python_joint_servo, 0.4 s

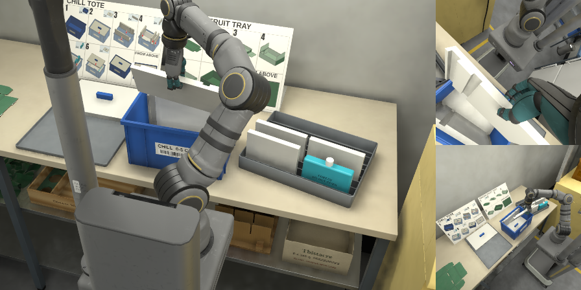R joints 52 39 105 92 -32 97 -126, 406 120 1178, 55 3 -84, -83 9 -55, 13, tips 14 29 104, 19 55 104, 4 54 103. Torso joints 593. Base. Camera -670 -269 1885, 75 19 -63, 27 -96 2
arm.servo_j([0.910, 0.684, 1.833, 1.599, -0.567, 1.695, -2.192])
arm.gripper.move(0.013)
arm.move_thumb(0.014, 0.029, 0.104)
arm.move_index(0.019, 0.055, 0.104)
arm.move_middle(0.004, 0.054, 0.103)
torso.move(0.593)
base.move(0.000, 0.000, 0.000)

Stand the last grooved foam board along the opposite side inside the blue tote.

arm.servo_j([0.893, 0.701, 1.853, 1.650, -0.594, 1.671, -2.256])
arm.gripper.move(0.000)
arm.move_thumb(0.015, 0.046, 0.098)
arm.move_index(0.018, 0.046, 0.101)
arm.move_middle(0.004, 0.046, 0.100)
